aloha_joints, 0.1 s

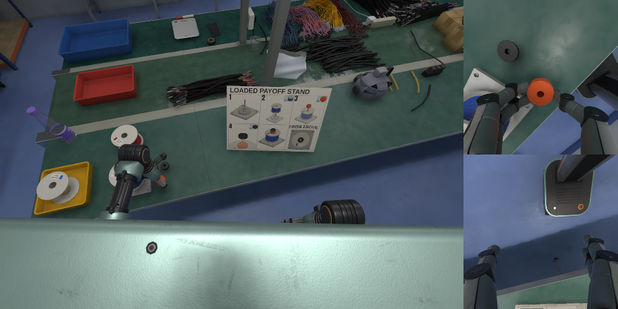R joints -42 6 135 4 -93 -86, 198 -250 143, 0 0 -100, 0 100 0, 126, tips 0 -75 146, 12 74 147, -12 74 147. L joints -6 13 95 12 -88 50, 381 309 63, 0 0 -100, -65 -76 0, 33, tips 0 26 145, 12 -24 147, -12 -23 146. Torso joints 851. Base. Camera 114 1 842, 45 1 -89, 2 -100 0
[-0.111, 0.221, 1.656, 0.218, -1.542, 0.876, 0.26, 0.000, 0.026, 0.145, 0.012, -0.024, 0.147, -0.012, -0.023, 0.146, -0.725, 0.099, 2.348, 0.073, -1.620, -1.501, 1.00, 0.000, -0.075, 0.146, 0.012, 0.074, 0.147, -0.012, 0.074, 0.147, 0.851, 0.000, 0.000, 0.000]

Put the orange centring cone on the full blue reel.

[-0.108, 0.348, 1.759, 0.345, -1.641, 1.108, 0.14, 0.000, 0.002, 0.135, 0.012, -0.003, 0.139, -0.012, -0.005, 0.140, -0.725, 0.096, 2.348, 0.070, -1.621, -1.503, 1.00, 0.000, -0.075, 0.146, 0.012, 0.074, 0.147, -0.012, 0.074, 0.147, 0.851, 0.000, 0.000, 0.000]
